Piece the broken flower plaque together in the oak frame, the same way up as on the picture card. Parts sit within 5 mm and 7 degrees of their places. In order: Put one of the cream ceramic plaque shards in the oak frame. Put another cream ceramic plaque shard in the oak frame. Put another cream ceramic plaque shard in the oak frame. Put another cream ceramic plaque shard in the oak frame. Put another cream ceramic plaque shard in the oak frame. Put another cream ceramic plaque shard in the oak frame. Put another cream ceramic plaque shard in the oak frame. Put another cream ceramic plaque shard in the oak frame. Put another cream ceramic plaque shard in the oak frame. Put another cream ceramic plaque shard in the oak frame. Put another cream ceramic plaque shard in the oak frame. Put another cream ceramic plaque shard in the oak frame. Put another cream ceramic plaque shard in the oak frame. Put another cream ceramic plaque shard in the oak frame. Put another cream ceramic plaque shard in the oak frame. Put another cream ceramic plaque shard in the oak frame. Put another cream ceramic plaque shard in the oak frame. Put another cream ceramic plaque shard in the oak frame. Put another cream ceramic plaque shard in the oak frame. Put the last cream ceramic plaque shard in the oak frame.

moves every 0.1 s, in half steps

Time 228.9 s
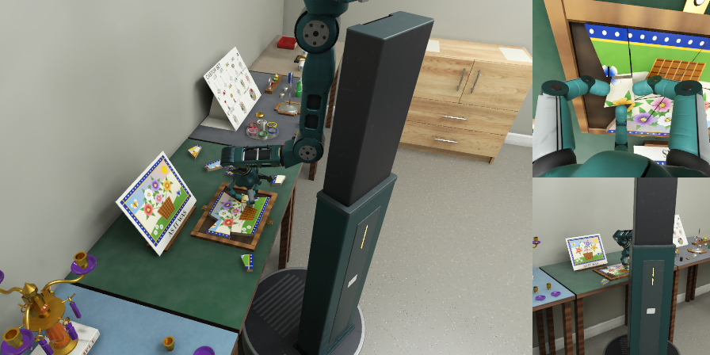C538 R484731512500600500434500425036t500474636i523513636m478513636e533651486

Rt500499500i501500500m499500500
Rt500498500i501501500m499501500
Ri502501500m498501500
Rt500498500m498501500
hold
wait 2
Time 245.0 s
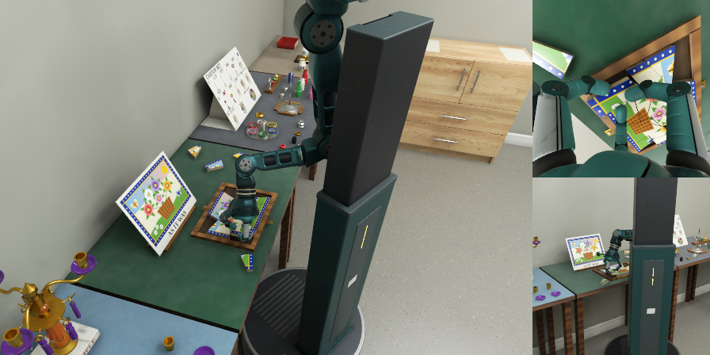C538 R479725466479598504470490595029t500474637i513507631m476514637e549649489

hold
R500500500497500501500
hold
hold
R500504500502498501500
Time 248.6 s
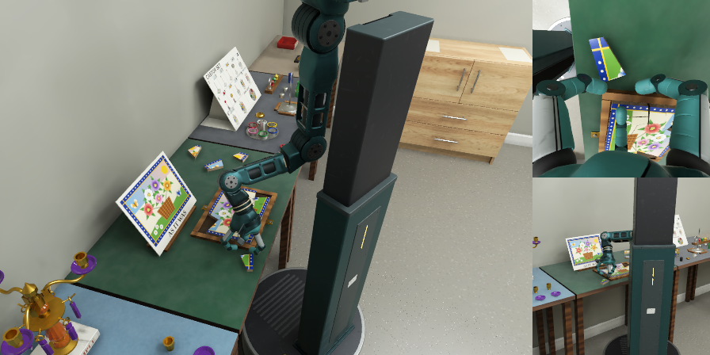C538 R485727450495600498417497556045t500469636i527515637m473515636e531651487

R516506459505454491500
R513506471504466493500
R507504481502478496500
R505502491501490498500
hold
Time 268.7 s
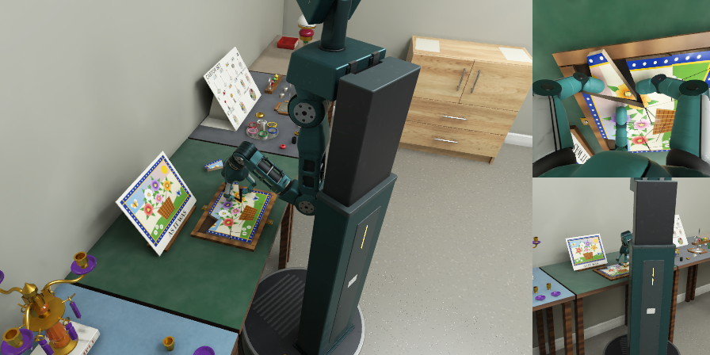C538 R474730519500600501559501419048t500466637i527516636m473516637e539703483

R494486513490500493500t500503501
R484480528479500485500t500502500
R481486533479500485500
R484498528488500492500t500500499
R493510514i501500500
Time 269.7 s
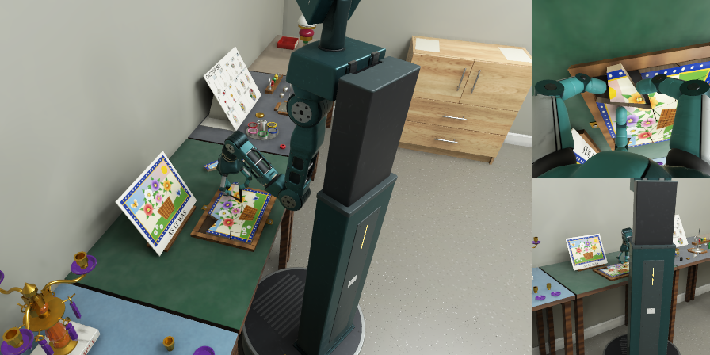C538 R471730525508599489559486420047t500468636i528516636m472516637e526703489

R506500496
R509500496
R508500497
R506500496
R506500496
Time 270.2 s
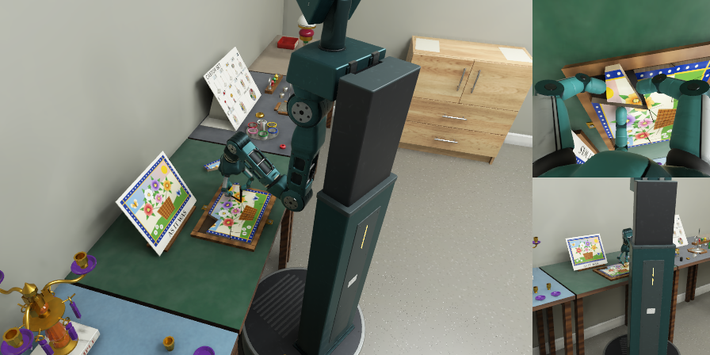C538 R472730524508599489559486420047t500468636i528516636m472516637e528703488

R506500496
R506500496
hold
R503500499
hold
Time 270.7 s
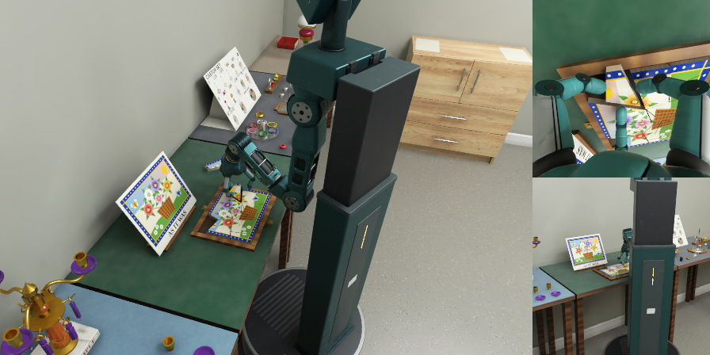C538 R474730523508599489559486420047t500468636i528516636m472516637e529703488

R497498501
R494496504
R494496504
hold
hold
hold
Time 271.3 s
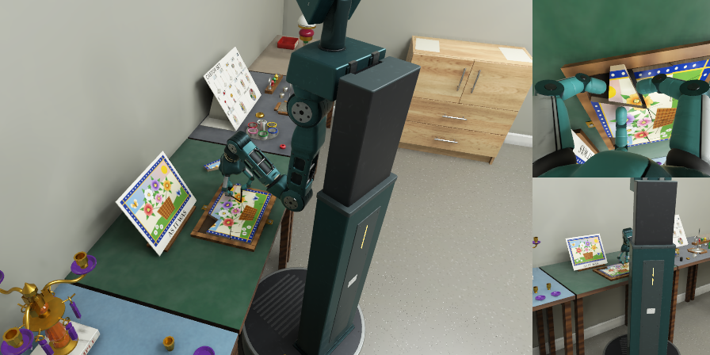C538 R473729524508599489559486420047t500468636i528516636m472516637e528703488

R500494500
R500482500e500482500
R500464500e500464500
R500450500e497454501
R500448500e495456502
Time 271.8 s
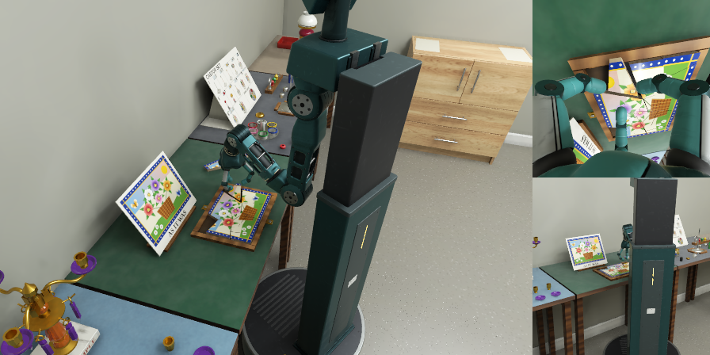C538 R473723524508599489559486420047t500468636i528516636m472516637e527698488

R500450500e496456503
R500454500e499456502
R500458500e500456500
R500458500e500456500
R500462500e503456499
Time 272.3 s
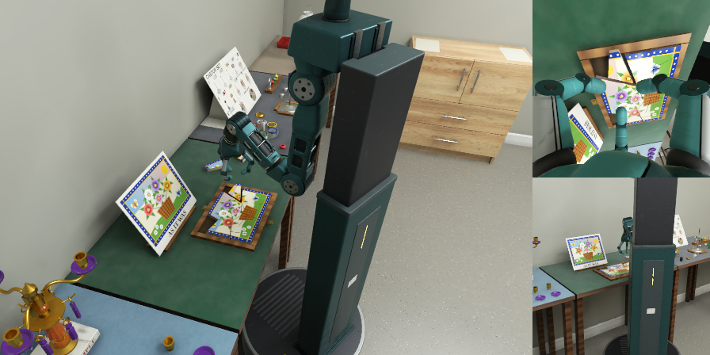C538 R473710524508599489559486420047t500468636i528516636m472516637e527686489

R500472500e506458496
Re506476496
hold
hold
hold
R500498500
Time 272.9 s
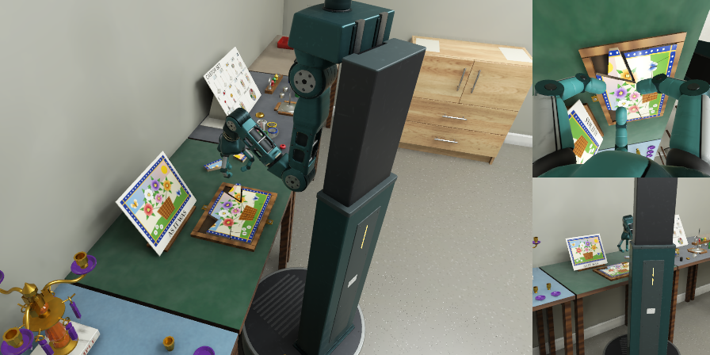C538 R473707524508599489559486420047t500468636i528516636m472516637e528681488

R500500500500504500500t500503500i497498500m503498500
R501504503500516496500t500504500i496498500m505497500
R500514504502534492500t500504500i496498500
R500526509503554486500t500502500i499499500m501499500
R501536512504570484500t500503499i497498499m503498498
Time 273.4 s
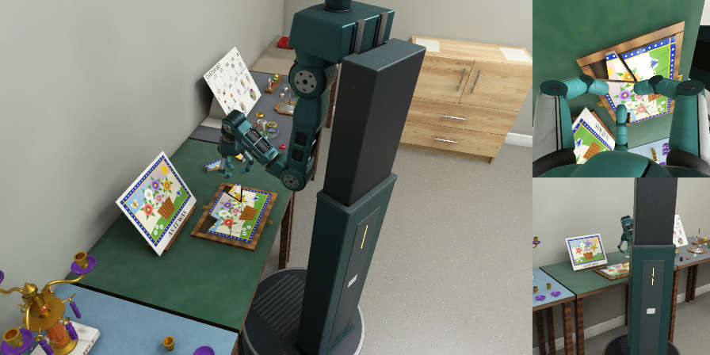C538 R473710525511599488539484409038t500472636i524514636m477513637e525681489

R502544514505576482500t500502500i498499500m501499500
R501550516506574483500t500502499i497498498m504498498
R501550516505566485500t500504498i493496497m507496497
R501546516504552488500t500501500i499499500m501499500
R502540514502536492500t500503499i496498499m504498499
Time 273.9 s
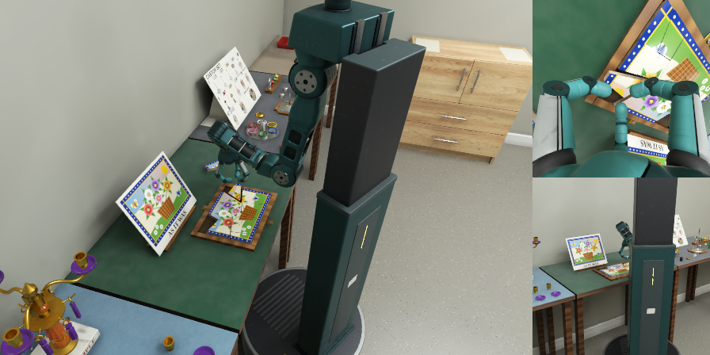C538 R473721528515597483482486403028t500476635i519511634m482511634e518680493

R502532510501520494500t500499502i503502503m496502503
R500524504501508498500i503502502m496502502
R500518500
R501516498
R500514500500500500500t500499500
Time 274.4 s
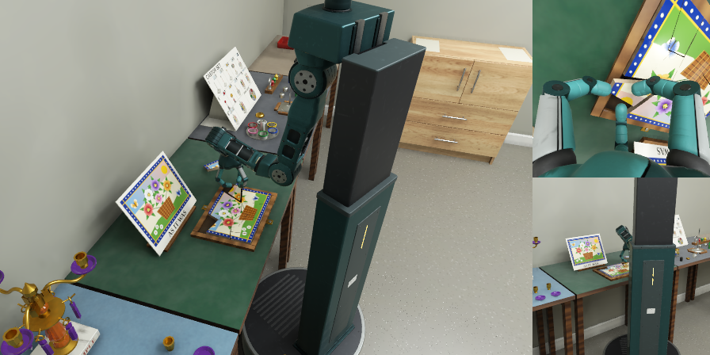C538 R474728530516597482470488406033t500475637i522513636m478513637e517680494

R501510498
R501504498
R503502495
R502500492
R504500488
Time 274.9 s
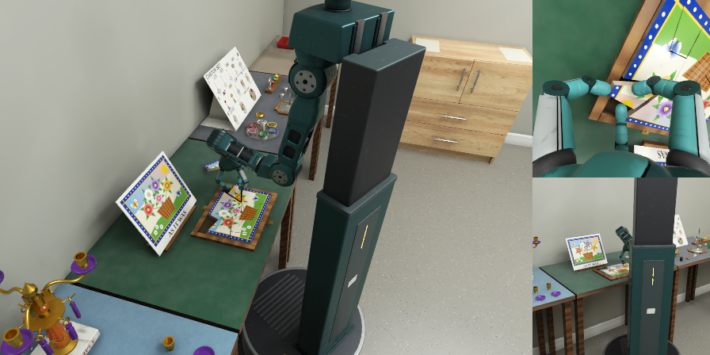C538 R474730529516597482469488406034t500475636i522513636m478513637e518680493

R505498489
R505500489
R505500491
R505500491
R504500493
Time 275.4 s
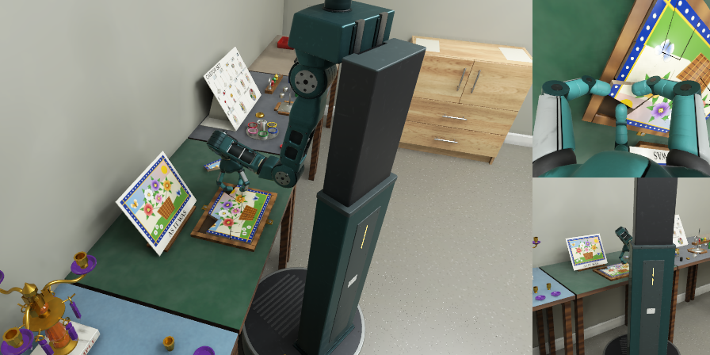C538 R475730526516597482469488406034t500474636i522513636m478513637e519680492

R503500495
R500500496
R500500496
hold
hold
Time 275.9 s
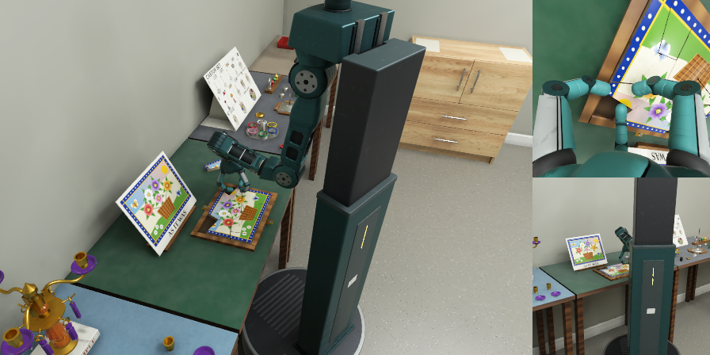C538 R475730525516597482469488406034t500474636i522513636m478513637e520680491

R500498500
R501496503
R500494504
R498490504
R499490502
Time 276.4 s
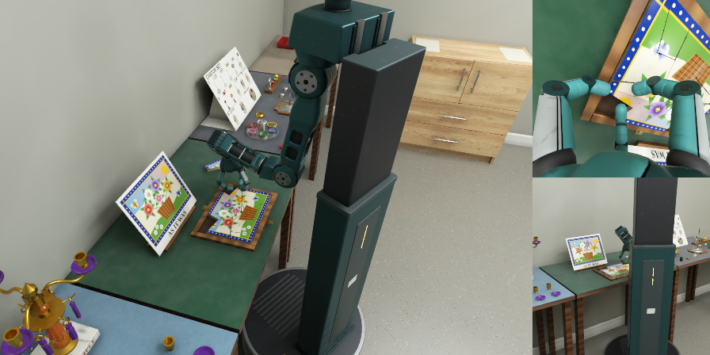C538 R475728526516597482469488406034t500474636i522513636m478513637e520680492

R499492502
hold
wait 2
R500496500t500497500i503502500m497501500
R499492502500502500500i502501500m498501500
R496488516502508501500t500493502i507504502m493504502
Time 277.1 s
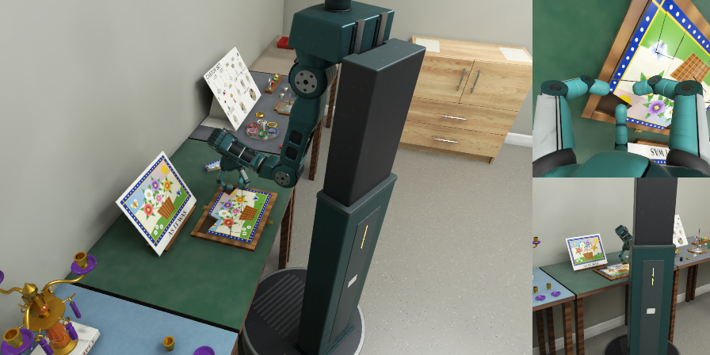C538 R475727526516597482469488406038t500472636i524514636m476514637e519680492

R492488534504518502500t500493503i507504504m493504504
R487488570508538506500m495503503
R484490599512556508500
R485492618514568507500
R489494620513572505500
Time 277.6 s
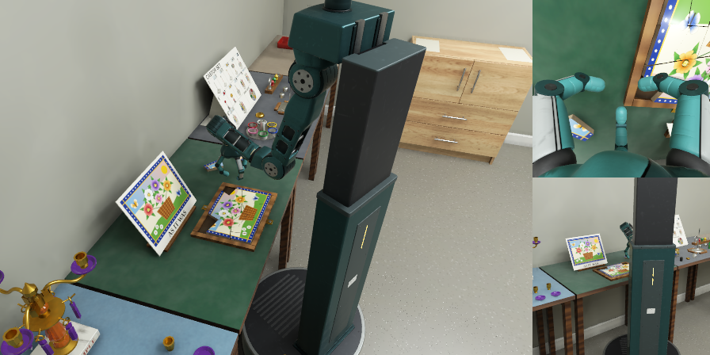C538 R472724545505599485437492423053t500466639i530518640m470517640e510677502

R496496619514572503500
R502500615515572501500
R507504611514572498500
R511508606513572497500
R515510595511566496500
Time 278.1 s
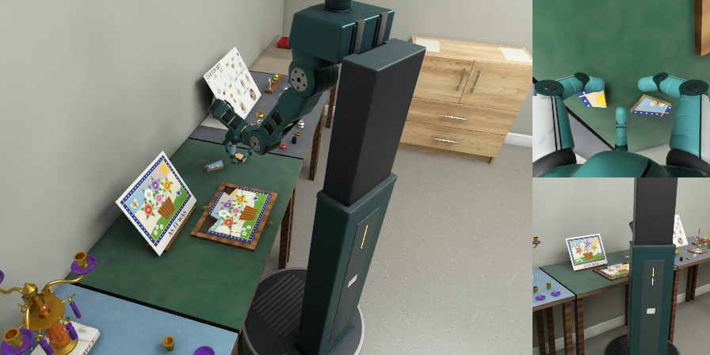C538 R472725574499600495403497475053t500465639i530518640m470517640e499667523

R517514578509556496500
R514512552505540498500
R511508528503524499500
R506504510
hold
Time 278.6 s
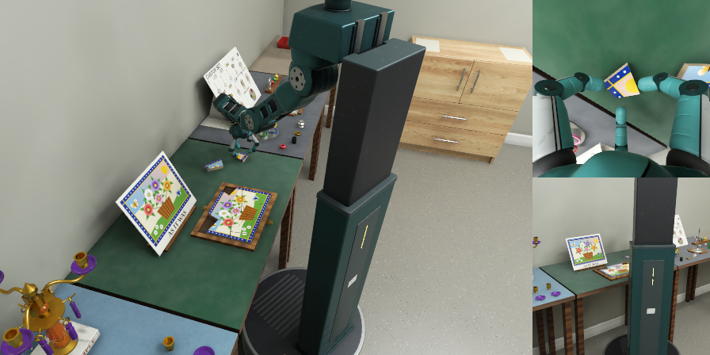C538 R475727587500600500400500506053t500465639i530518640m470517640e496657535

hold
R500510500
R500520500
R500524500
R500524500
